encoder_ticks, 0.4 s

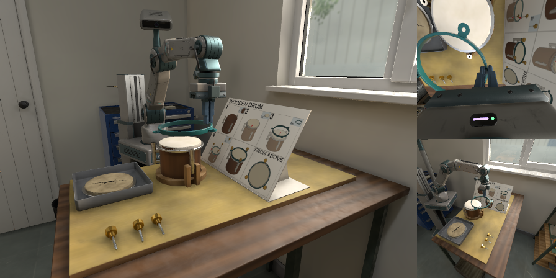R joints 27 39 15 55 -10 86 3, 644 -207 1100, 1 -1 -100, 31 95 -1, 5. Torso joints 482. Base. Camera 1157 -791 1252, -63 72 -27, 75 66 0
2351,2491,2216,2675,1938,3032,2086,5,482,0,0,2048

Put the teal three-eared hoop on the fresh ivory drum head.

2332,2354,2166,2923,1984,2911,2430,0,483,0,0,2048
